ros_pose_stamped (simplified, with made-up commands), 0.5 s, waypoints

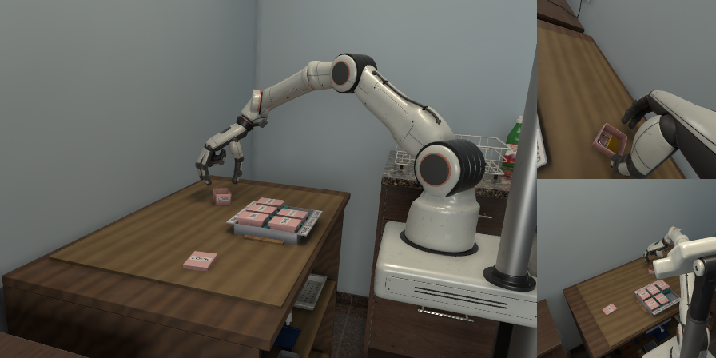R 747 -289 92, -1 0 -100, 84 54 0, 70, tips 21 20 177, 34 112 178, 9 113 178, -14 57 93, -30 55 84. Base. Camera 153 1012 459, 30 -92 -25, -95 -32 4
pose: {position: {x: 0.7466, y: -0.2892, z: 0.0918}, orientation: {x: -0.480, y: -0.877, z: 0.001, w: 0.003}}
gripper: {position: 0.0705}
thumb: {thumb_x: 0.0213, thumb_y: 0.0205, thumb_z: 0.1768}
index: {index_x: 0.0337, index_y: 0.1119, index_z: 0.1778}
middle: {middle_x: 0.0088, middle_y: 0.1126, middle_z: 0.1780}
ring: {ring_x: -0.0141, ring_y: 0.0569, ring_z: 0.0933}
little: {little_x: -0.0305, little_y: 0.0554, little_z: 0.0844}
base: {forward: 0.0000, left: 0.0000, turn_left: 0.000}

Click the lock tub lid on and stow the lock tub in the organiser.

pose: {position: {x: 0.7194, y: -0.2153, z: 0.0924}, orientation: {x: -0.610, y: -0.792, z: 0.003, w: 0.000}}
gripper: {position: 0.0941}
thumb: {thumb_x: 0.0213, thumb_y: 0.0085, thumb_z: 0.1768}
index: {index_x: 0.0337, index_y: 0.1239, index_z: 0.1778}
middle: {middle_x: 0.0088, middle_y: 0.1246, middle_z: 0.1780}
ring: {ring_x: -0.0142, ring_y: 0.0571, ring_z: 0.0927}
little: {little_x: -0.0297, little_y: 0.0558, little_z: 0.0836}
